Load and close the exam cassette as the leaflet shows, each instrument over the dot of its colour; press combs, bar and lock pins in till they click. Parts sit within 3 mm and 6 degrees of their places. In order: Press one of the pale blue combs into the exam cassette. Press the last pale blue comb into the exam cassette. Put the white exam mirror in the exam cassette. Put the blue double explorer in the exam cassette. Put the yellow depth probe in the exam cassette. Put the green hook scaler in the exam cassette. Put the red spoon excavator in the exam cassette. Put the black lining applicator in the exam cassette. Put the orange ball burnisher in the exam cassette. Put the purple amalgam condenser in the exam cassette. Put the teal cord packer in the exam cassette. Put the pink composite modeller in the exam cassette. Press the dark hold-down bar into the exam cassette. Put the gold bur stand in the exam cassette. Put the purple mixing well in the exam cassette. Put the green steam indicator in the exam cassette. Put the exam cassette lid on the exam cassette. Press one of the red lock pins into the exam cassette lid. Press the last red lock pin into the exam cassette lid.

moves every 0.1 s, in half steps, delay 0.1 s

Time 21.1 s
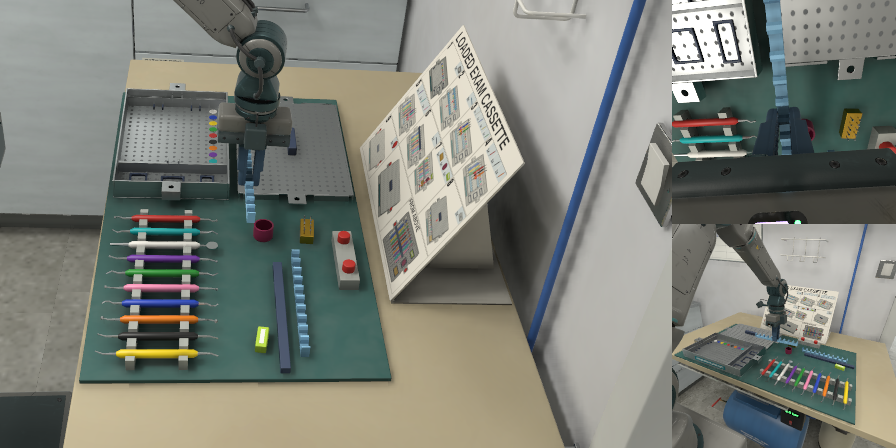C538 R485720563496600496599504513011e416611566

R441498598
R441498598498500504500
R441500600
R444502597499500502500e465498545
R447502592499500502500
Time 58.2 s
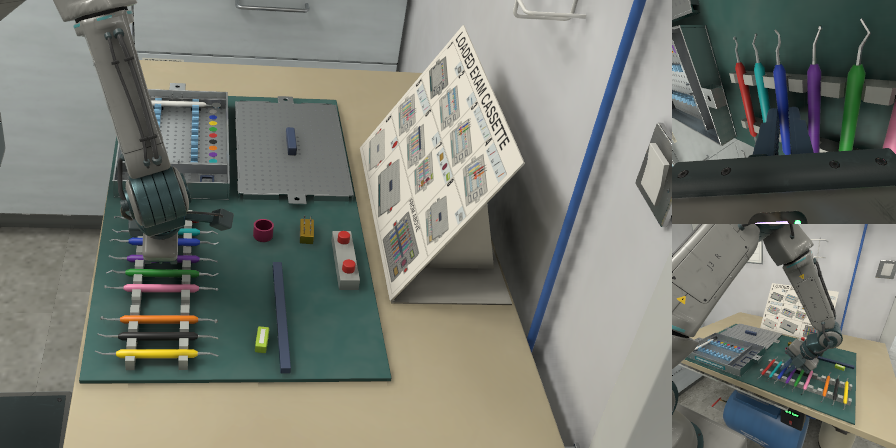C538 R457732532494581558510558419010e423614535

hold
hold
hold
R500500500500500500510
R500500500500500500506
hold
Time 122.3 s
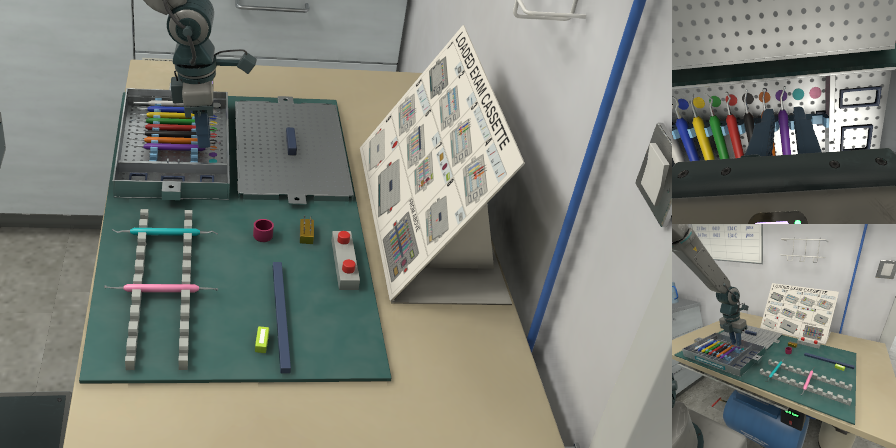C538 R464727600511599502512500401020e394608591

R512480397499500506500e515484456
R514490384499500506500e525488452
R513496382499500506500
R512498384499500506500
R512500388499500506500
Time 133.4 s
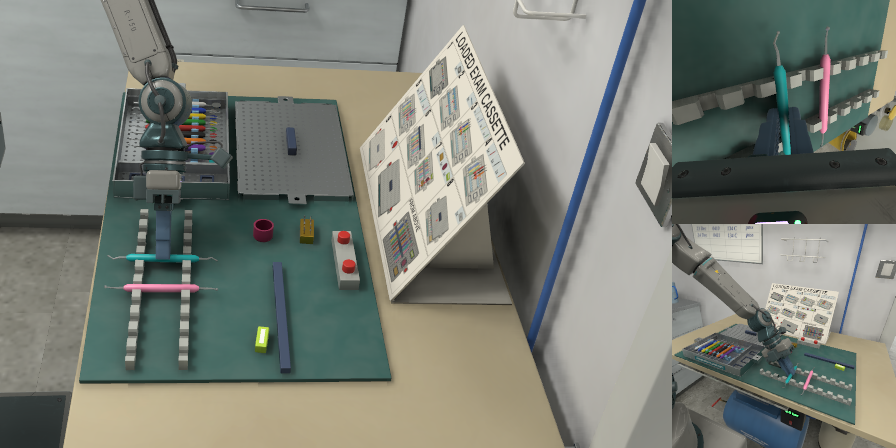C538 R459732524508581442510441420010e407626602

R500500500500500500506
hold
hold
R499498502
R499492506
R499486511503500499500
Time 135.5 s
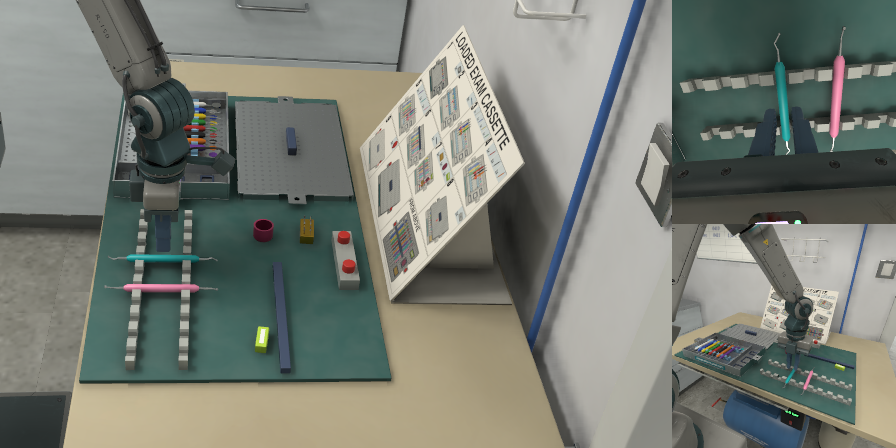C538 R459726524501600500513499401016e407602554

R538502505
R549502508
R548500507
R541500507
R531500504
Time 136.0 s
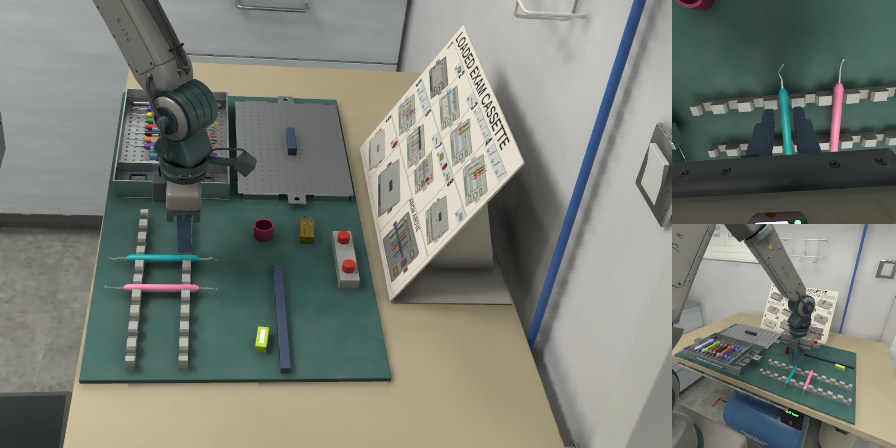C538 R467726525501600500513499401020e412605555

R519500502
hold
hold
hold
R500512500
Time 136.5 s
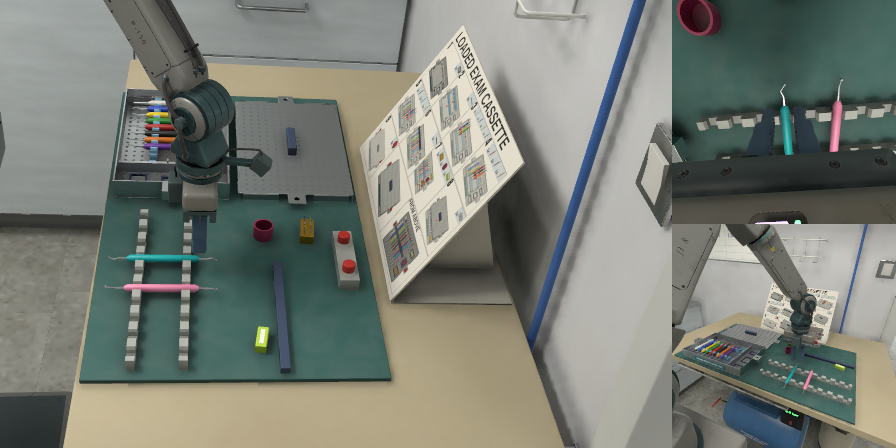C538 R472726526501600499513499401020e415607555

R500524500
R500530500
R500524500
R500520500
R500514500
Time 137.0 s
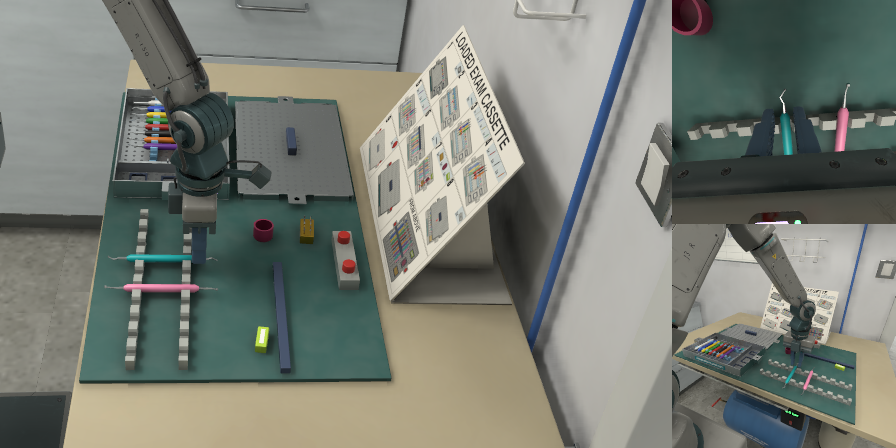C538 R472731526501600500513499401020e417610555

R500508500
R500504500500502500500
hold
hold
R500498500500500500480
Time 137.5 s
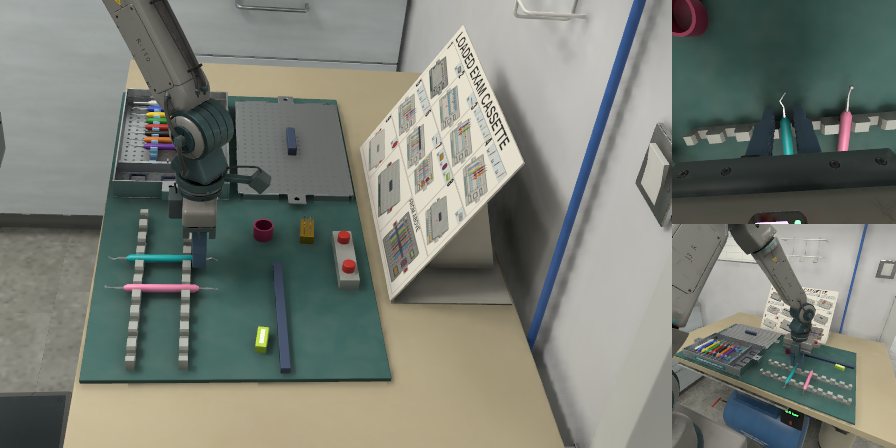C538 R472733526501600499512499401020e419611555

hold
hold
hold
R500496500
R499476502
R499452506
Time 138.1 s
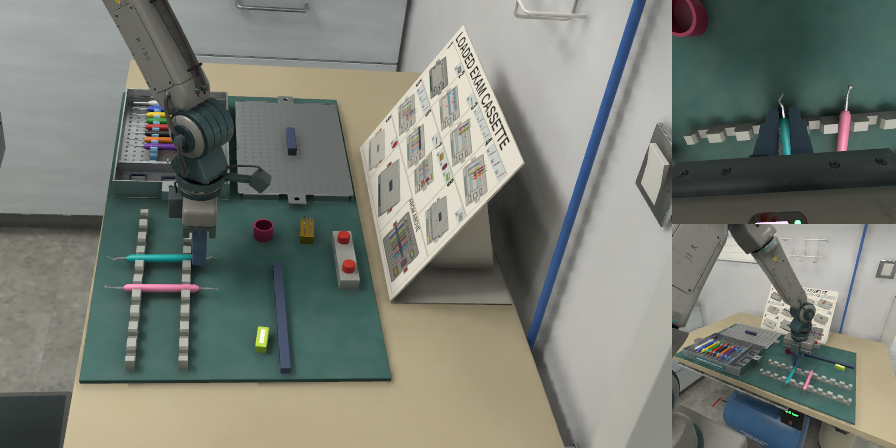C538 R472732526501600499512499401010e418611555

R496438531501500498500
R494442559500500496500
R490458584500500496500e450474540
R488476599500498496500e456482545
R489488606502498496500
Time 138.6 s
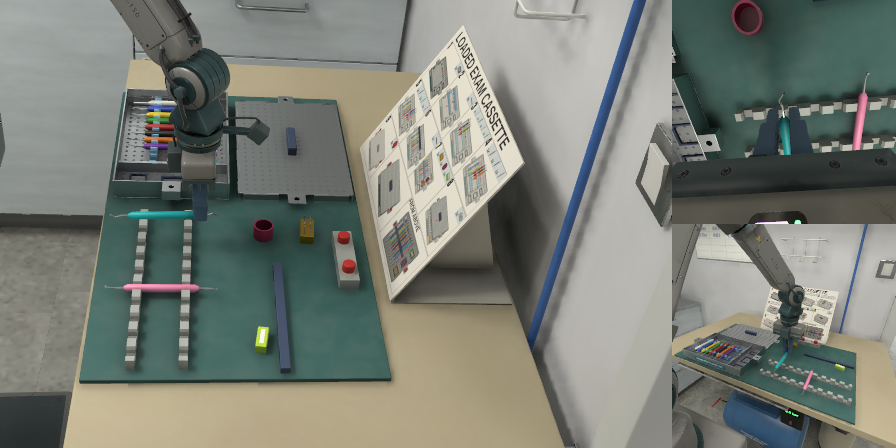C538 R470719539504600500512499401010e408603560

R489494606502500496500
R489498606500500496500
R489500606500500496500
R489502606503500495500
R488502603503500495500
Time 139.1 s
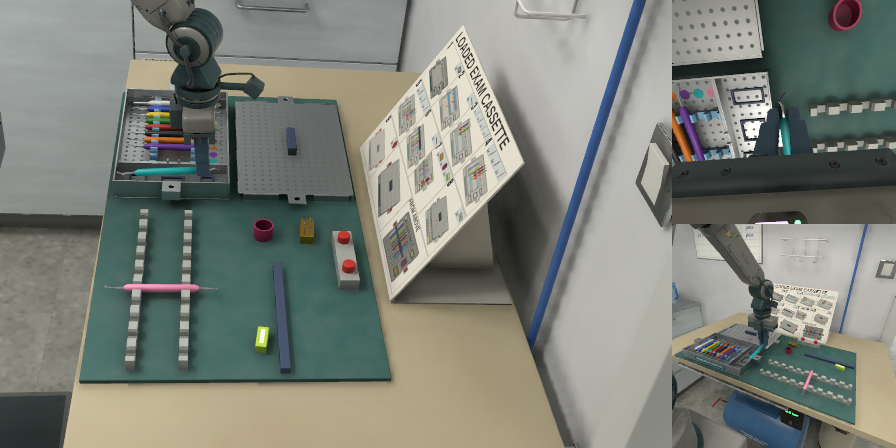C538 R468718567508600500512499401010e399601571

R489502597502500496500
R490502590500500496500e479508543
R492506576e483510540
R492510563502500496500e489510532
R494514548
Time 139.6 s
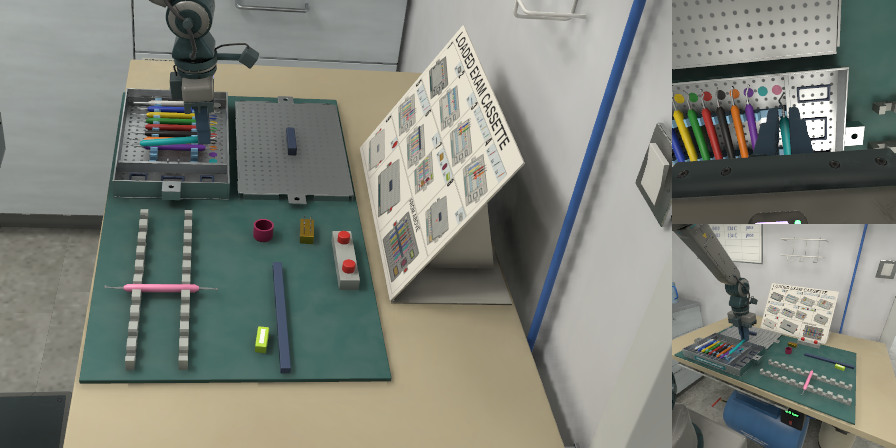C538 R466719588511599501512499401010e394603581

R497516534
R498510517
hold
hold
hold
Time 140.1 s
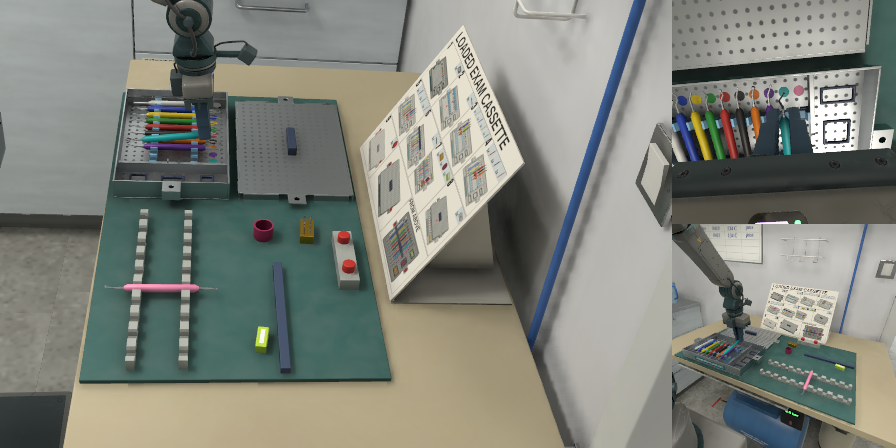C538 R465722596512599502512500401010e394605585

hold
R500514500500502500500
R500528500499504502500
R502534501
R503528499
R499520497
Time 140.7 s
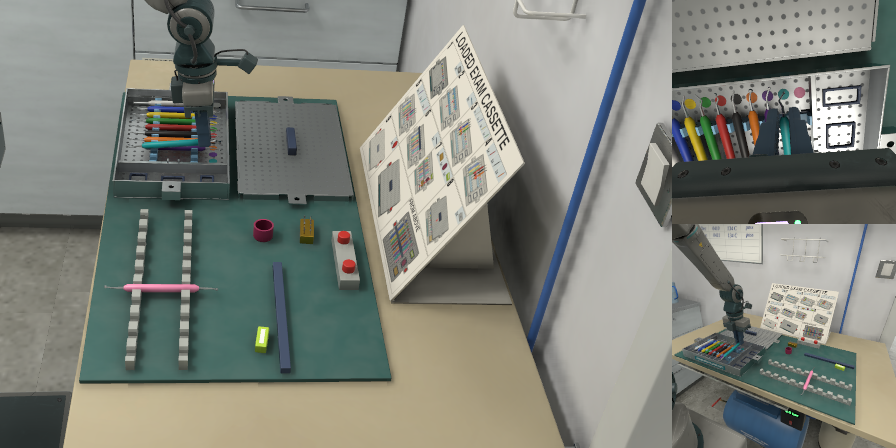C538 R465726596511599501510500401010e396607587

R498514499
R500508500
hold
hold
hold
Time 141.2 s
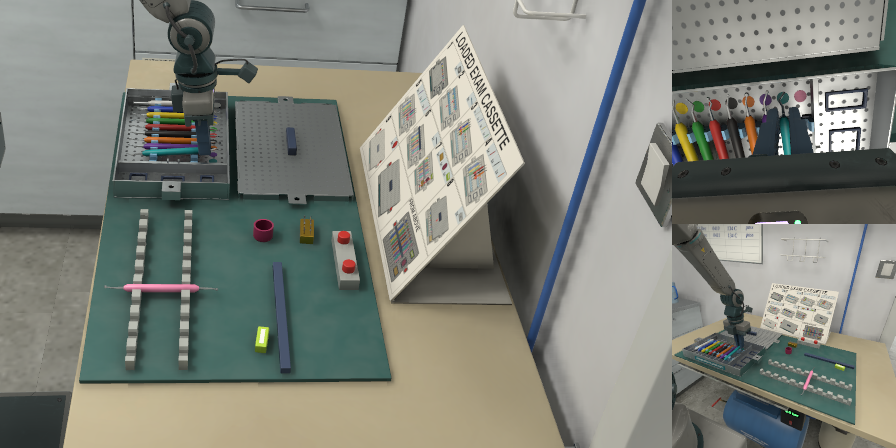C538 R465730596511599501510500401010e398608587

R500500500500500500510
hold
hold
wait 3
R500496500
R501476494
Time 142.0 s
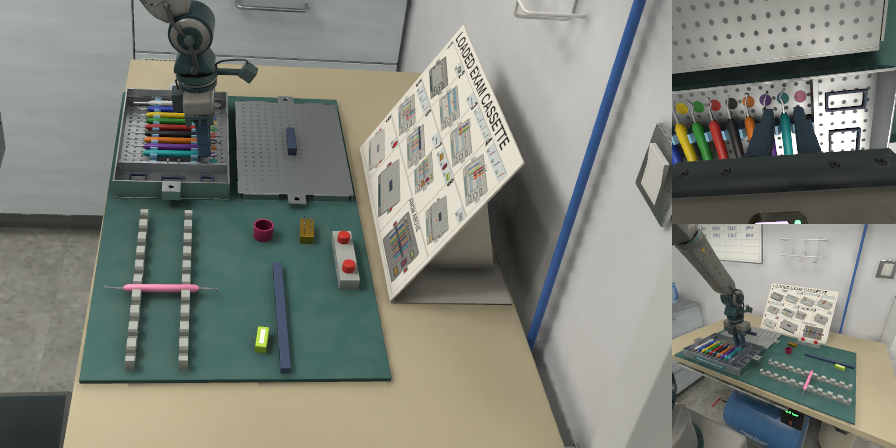C538 R465730596511599501510500401020e398608587

R502456481
R504456451
R508470419499500502500
R513484400500498504500
R514492393500498504500
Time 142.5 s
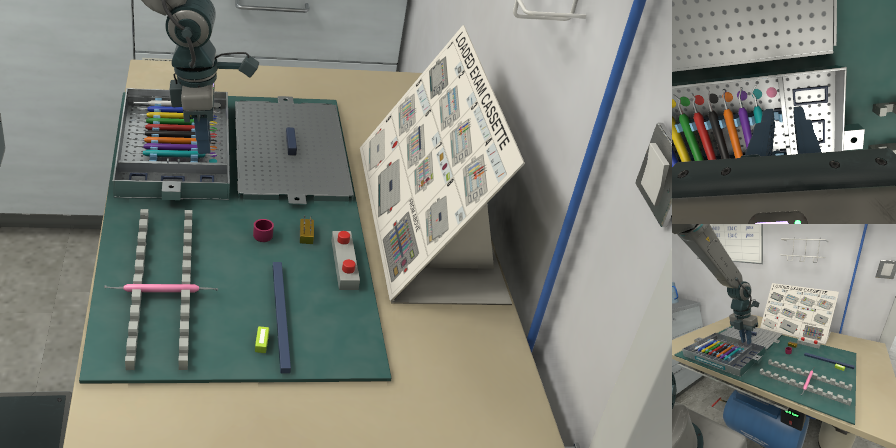C538 R466722584511599501511500401020e396604581

R511498390500500504500
R511498390498500504500e525498461
R513500391498500504500e526502464
R512500392498500504500e527504462
R512500392500500504500
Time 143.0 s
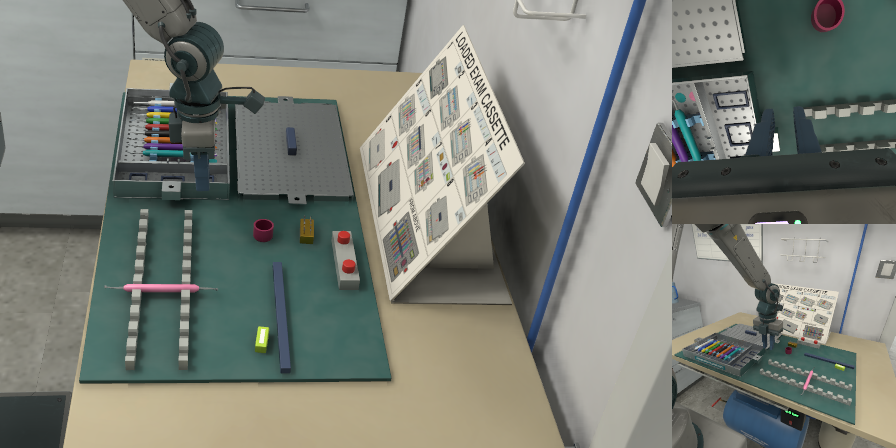C538 R469721556507600501511500401020e402602569

R512500392500498504500
R513502391498498504500
R512502392498500504500
R510502401498500504500
R510504410498500504500
